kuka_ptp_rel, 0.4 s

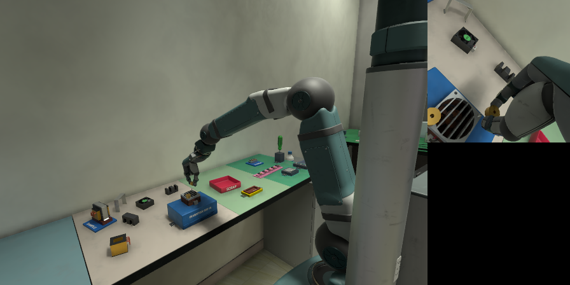R joints -12 9 105 29 -2, 585 128 123, 0 -2 -100, 97 24 0, 6, tips 15 32 124, 16 60 125, 7 45 63. Torso joints 482. Camera -162 460 469, 84 -50 -22, -52 -85 -5

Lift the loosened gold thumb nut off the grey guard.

PTP_REL {A1 2.73, A2 1.46, A3 2.06, A4 -3.54, A5 -0.16}
GRIP(0.0)
